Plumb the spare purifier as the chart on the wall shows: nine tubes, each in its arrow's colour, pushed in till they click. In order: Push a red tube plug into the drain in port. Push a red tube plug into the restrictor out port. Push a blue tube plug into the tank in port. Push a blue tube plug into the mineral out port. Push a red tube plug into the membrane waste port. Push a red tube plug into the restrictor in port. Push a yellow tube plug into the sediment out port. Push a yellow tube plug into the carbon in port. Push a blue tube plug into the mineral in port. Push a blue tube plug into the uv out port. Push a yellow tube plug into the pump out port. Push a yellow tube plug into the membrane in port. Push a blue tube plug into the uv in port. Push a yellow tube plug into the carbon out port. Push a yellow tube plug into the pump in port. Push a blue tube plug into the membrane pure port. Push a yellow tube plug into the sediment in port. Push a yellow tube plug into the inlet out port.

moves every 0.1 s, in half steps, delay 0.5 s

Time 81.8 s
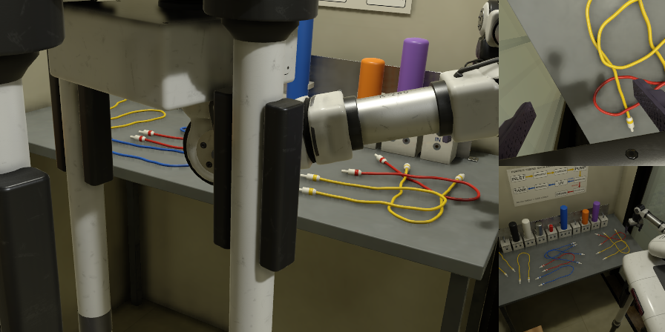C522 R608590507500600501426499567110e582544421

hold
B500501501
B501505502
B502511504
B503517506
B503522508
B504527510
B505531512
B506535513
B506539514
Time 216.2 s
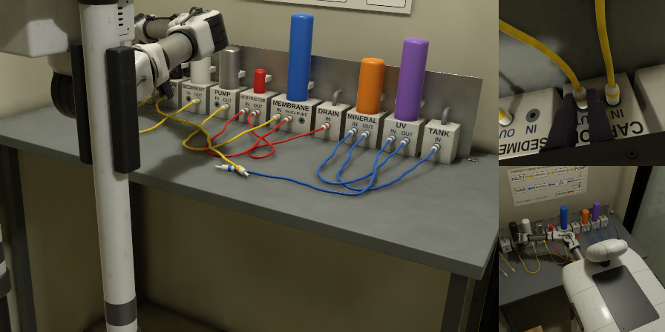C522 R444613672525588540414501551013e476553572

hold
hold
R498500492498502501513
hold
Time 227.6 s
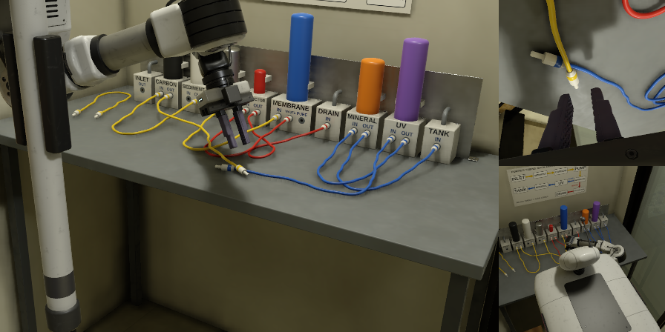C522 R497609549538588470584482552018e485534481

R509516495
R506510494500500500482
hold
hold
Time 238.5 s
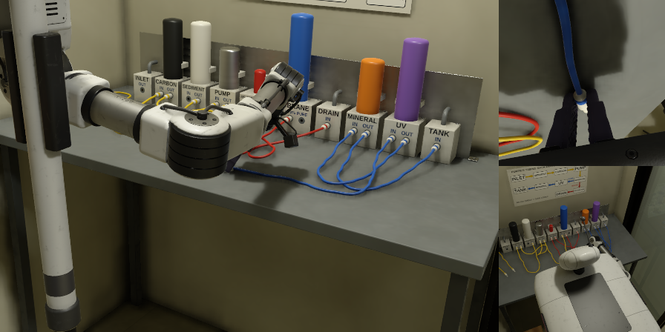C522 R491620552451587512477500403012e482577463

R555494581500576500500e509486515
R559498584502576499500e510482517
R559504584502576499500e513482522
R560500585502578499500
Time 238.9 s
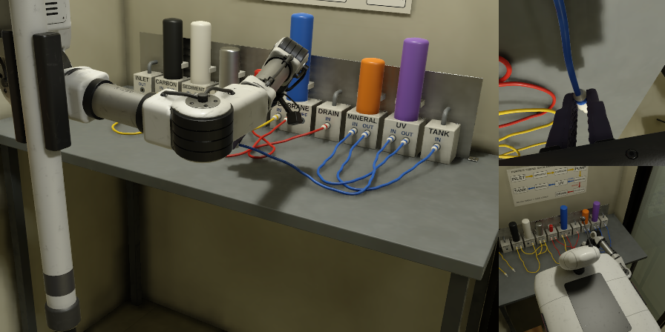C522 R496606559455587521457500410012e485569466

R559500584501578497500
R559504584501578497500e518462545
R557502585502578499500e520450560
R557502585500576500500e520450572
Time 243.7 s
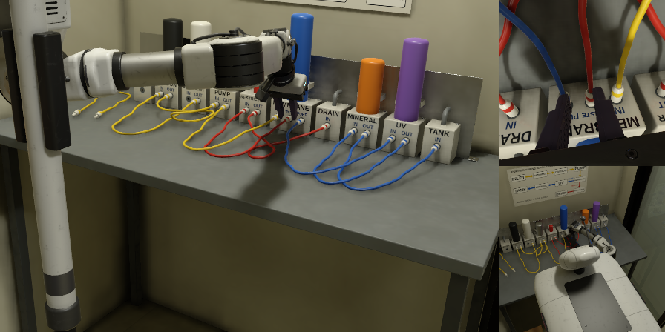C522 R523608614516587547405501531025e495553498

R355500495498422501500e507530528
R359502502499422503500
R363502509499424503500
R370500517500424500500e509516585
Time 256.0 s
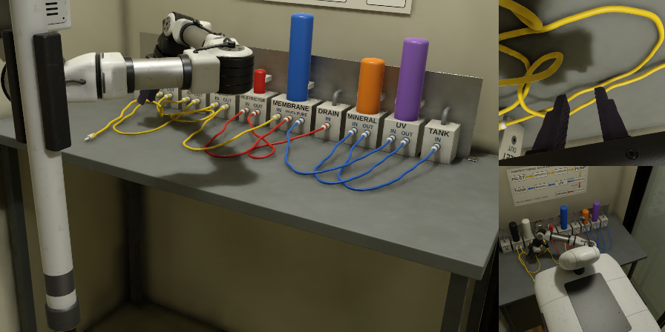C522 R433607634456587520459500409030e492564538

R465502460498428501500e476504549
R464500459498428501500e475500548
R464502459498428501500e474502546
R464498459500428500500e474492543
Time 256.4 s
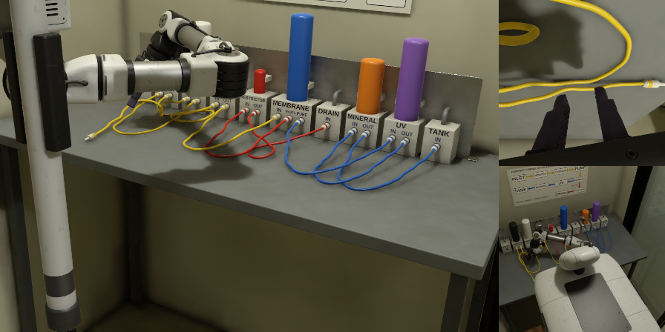C522 R424607624451587492517500401030e488567547

R464502459500430500500
R468502461500434500500
R472502468498444501500
R478508476498460501500
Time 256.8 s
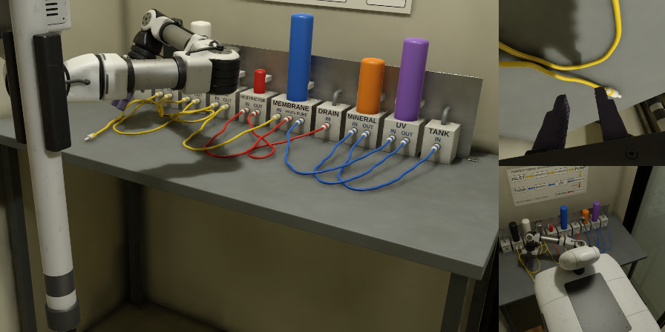C522 R416607616461587468564500423030e483568556

R488510484500478500500
R495508491500490500500
hold
hold
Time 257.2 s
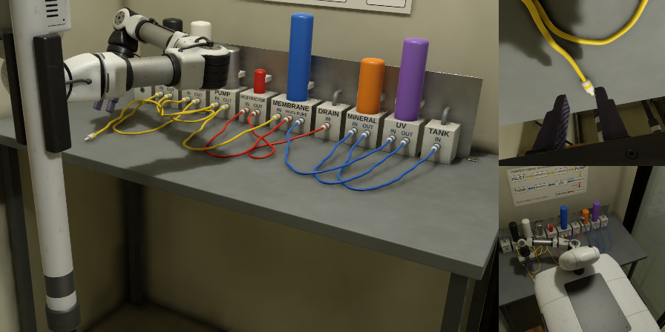C522 R410607608478587455590500456030e479568563

hold
R496520481500506500496e511484487
R492540463500508500500e521466476
R494546462500508500500e520468474
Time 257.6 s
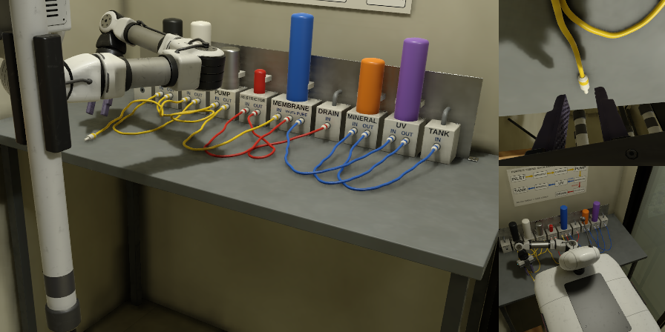C522 R408609605485586452596500471030e476569567

R493544472e513492483
R494536485e506504494
R498528492e501512497
R501514497
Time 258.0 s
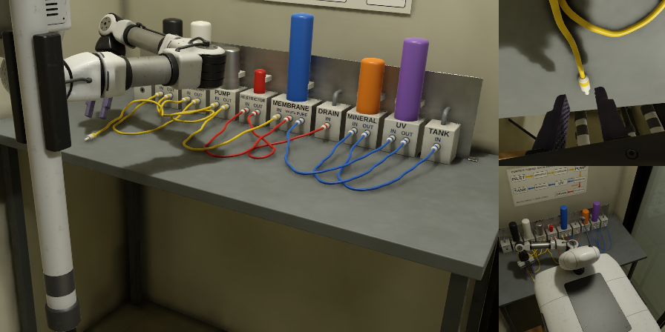C522 R407613602484586452595500468026e478566564

hold
hold
R498500501500500500474
hold
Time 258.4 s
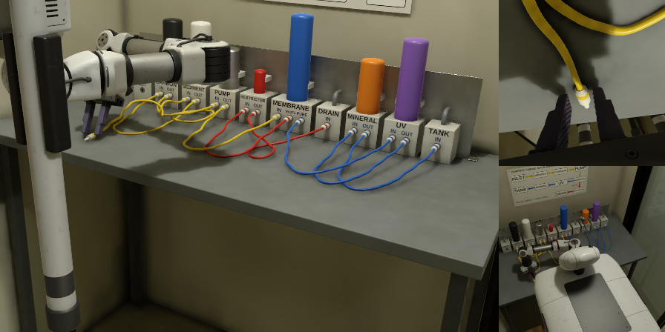C522 R406621598483586453594500466026e480566562

R500500500
hold
hold
hold
hold
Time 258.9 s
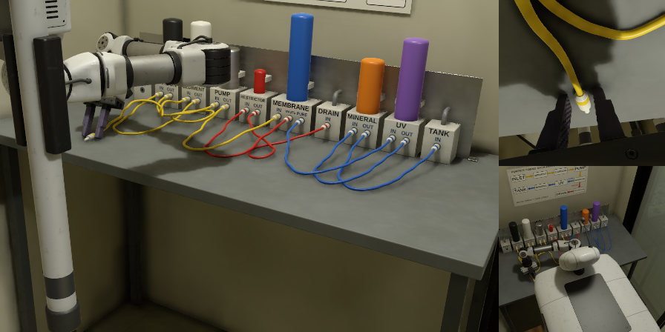C522 R406621598483586453594500466026e480566562

hold
hold
hold
R500486500
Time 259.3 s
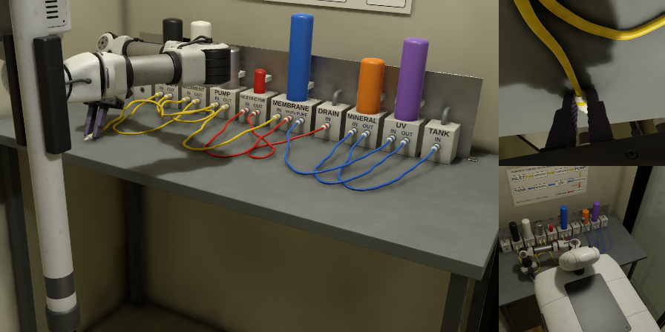C522 R406621598483586453594500466012e480566562

R501468502500502500500
R501444506500508500500
R502430515500518500500e503460493
R504436530499536498500e508458486
R506454545500552500500e509470483
R508478556500564500500
R510492559500570500500
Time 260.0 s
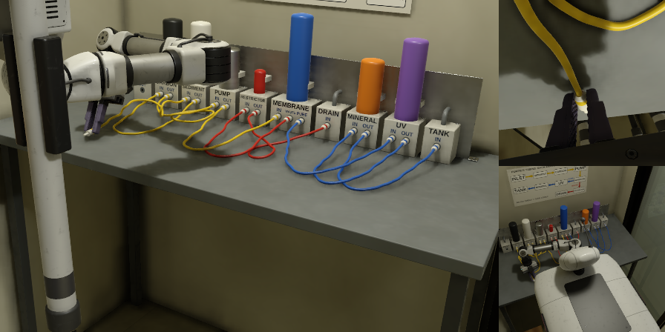C522 R406617598482586453594500465012e480565562

R508500560500574500500e518498471
R508500560502574499500e514486473
R509500562502572499500e512482474
R509500562500572500500e512486474
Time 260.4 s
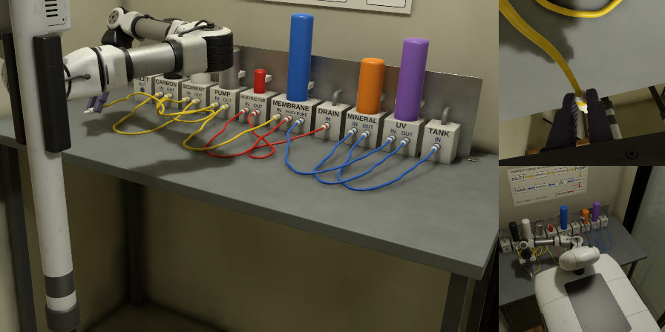C522 R407605605470586460580500440012e481558559

R508500560500572500500e510484478
R510500559502574499500e507476480
R508500560502574499500e502466485
R508500560500572500500e496460493
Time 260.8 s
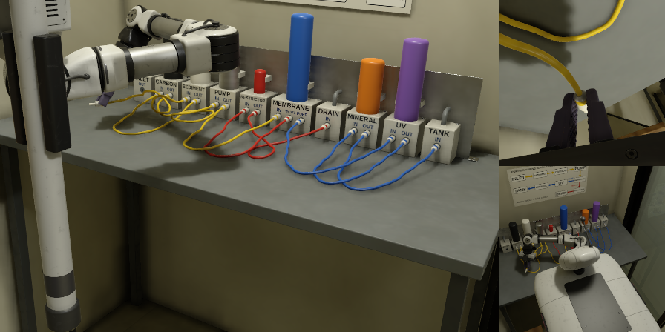C522 R409605619453587483533500405012e485556553

R508500560500572500500e490450499
R509500562500574500500e482442506
R509500562502574499500
R508500560502572499500e476460522
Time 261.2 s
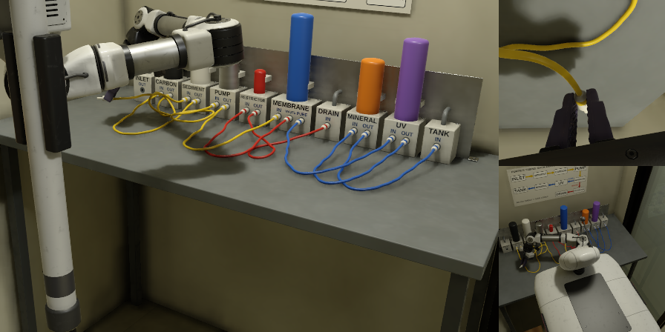C522 R411605632451587510480500402012e486551549

R508500560500572500500e478486529
R508500560501574502500e475500540
R511500561500576500500e468494547
R511500561500574500500e463502555
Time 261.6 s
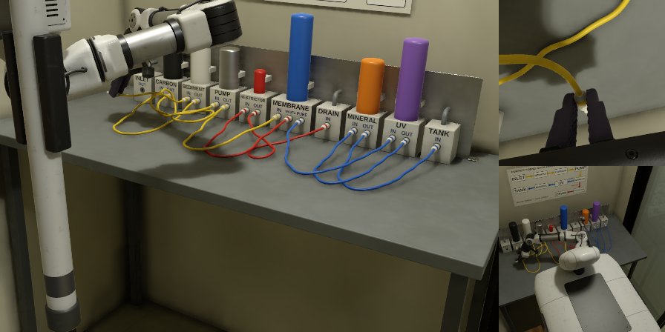C522 R412605643461587530439499421012e484543550

R509500562502574499500e455510564
R508500560502574499500e445506568
R508502560500574500500e435496567
R510506559500570500500e428498566
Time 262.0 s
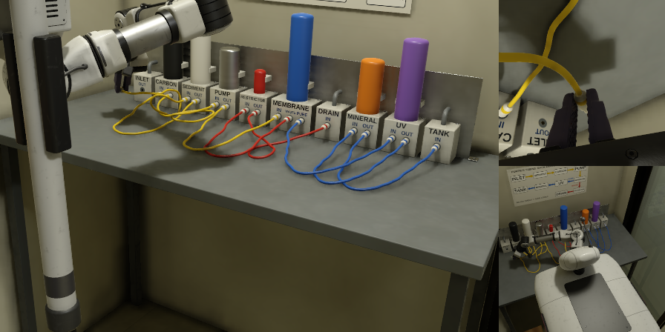C522 R414605658484587547405500468012e477538559

R510522552500558500500
R511536542500542500500
R509538527500524500500
R506528515502510499500
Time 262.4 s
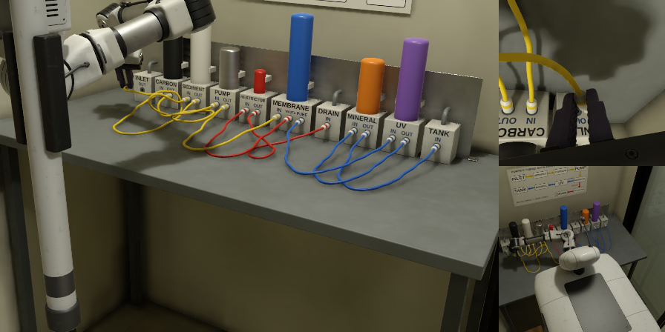C522 R416605670510587549402500520012e466539572

R503516505
hold
hold
R499500498
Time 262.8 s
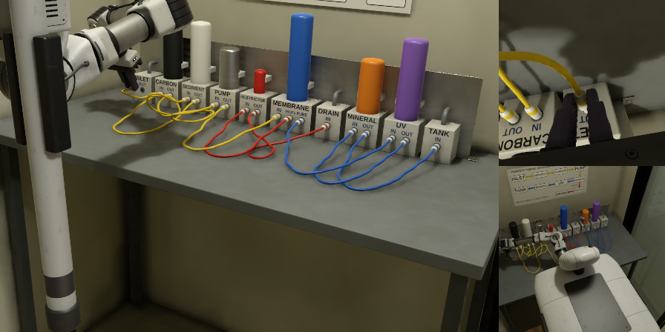C522 R418611680525587543414500550012e455543582

hold
R500500500
R502500503
R503500505
R505500509
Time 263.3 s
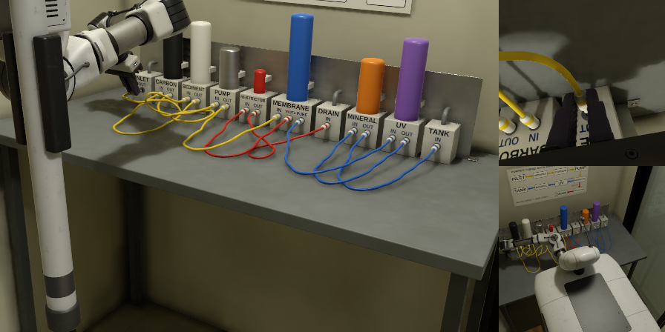C522 R419613680526587543414500551012e455544583

R507500512
R508500514
R510500517
R514502524e489504509
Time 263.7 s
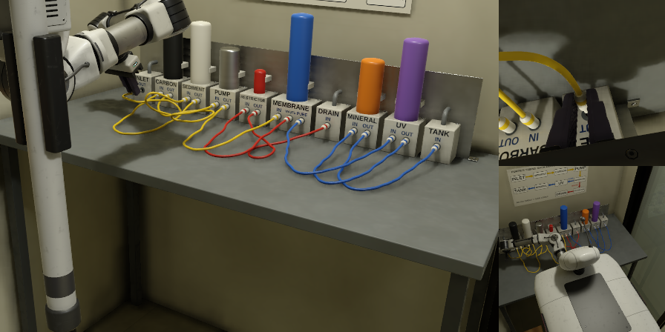C522 R419613681526587543414500551012e455544583

R517502529
R520502530
R522502533503500498500
hold
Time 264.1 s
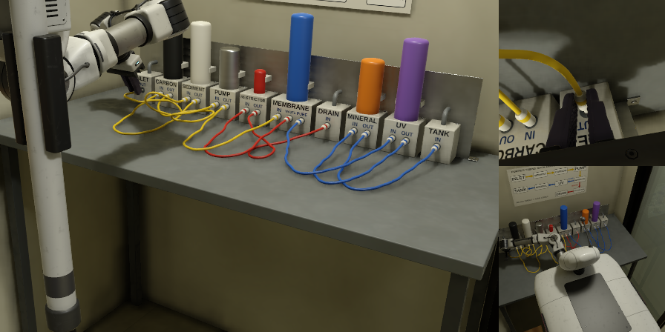C522 R420613683525587543414500551012e454546584

R517502525
R509502511
R502502499
R501500497
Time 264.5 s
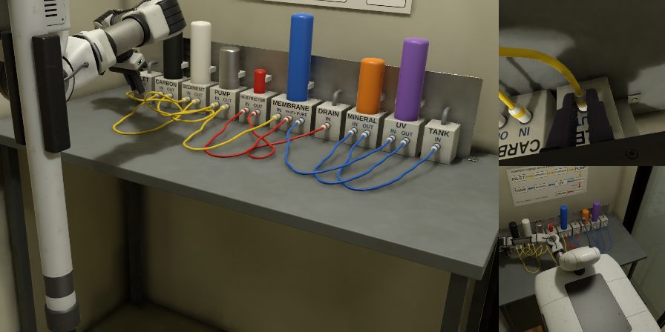C522 R421613685525588541414500551012e452547585

hold
R502500499
hold
R502500499500500500513
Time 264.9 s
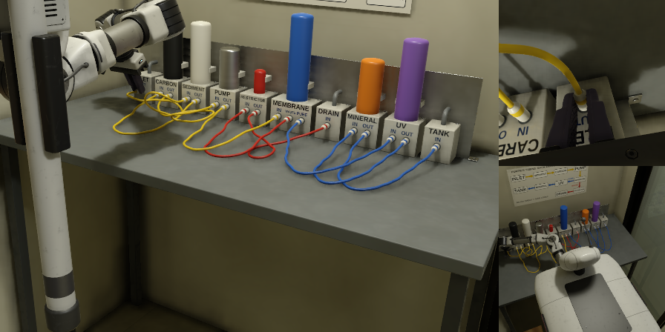C522 R421613685525588540414501551012e452547585

hold
hold
hold
hold
hold
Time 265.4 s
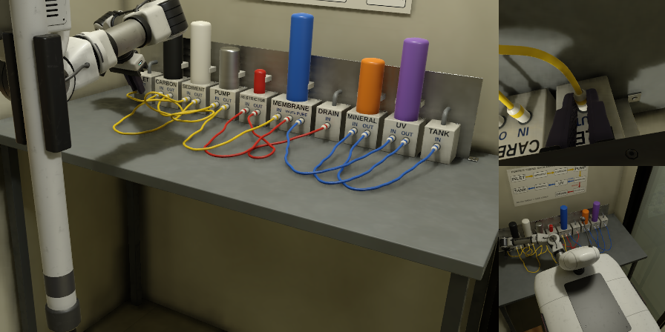C522 R421613685525587543414500551012e453546585

hold
hold
R499498498
R495490491
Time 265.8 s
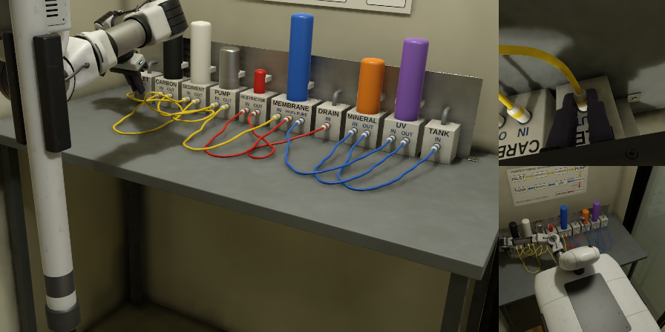C522 R422613685525587543414500551026e454546585

R489478481e504476491
R474458460e508458481
R462444436500500500505e515454475
R449434414e526468470
R442434402e529484474
R443438404500502500500e521492481
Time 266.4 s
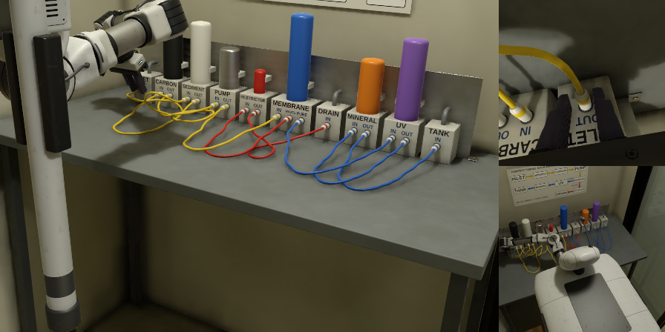C522 R421612684525587543414500551025e454544584

R450446416e515498486
R464466440e511512496
R478484464e507514500
R491496485
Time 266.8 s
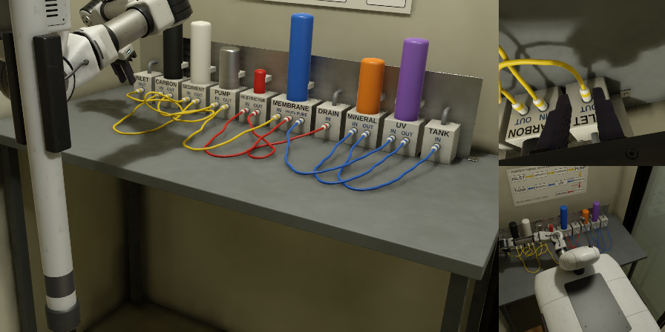C522 R412600670525587543414500551030e459537578

hold
R499500498
hold
hold
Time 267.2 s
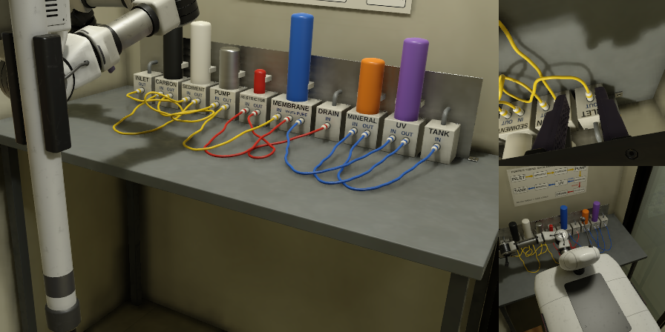C522 R403591654526587543414500551030e461538576

hold
hold
hold
hold
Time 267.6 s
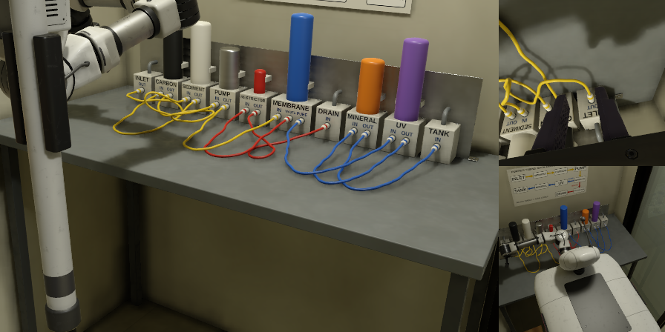C522 R402590653526587543414500552030e461538576

hold
hold
hold
hold
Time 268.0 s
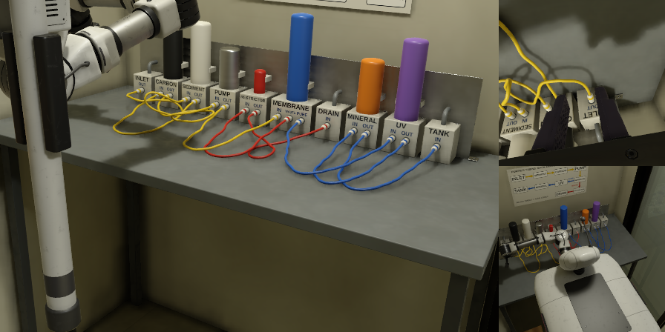C522 R402590653526587543414500552030e461538576

hold
hold
hold
hold
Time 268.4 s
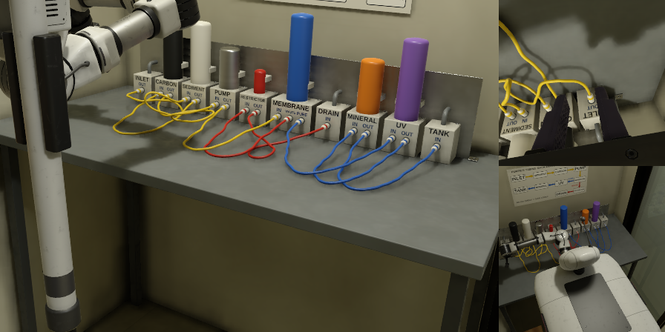C522 R402590653526587543414500552030e461538576

done
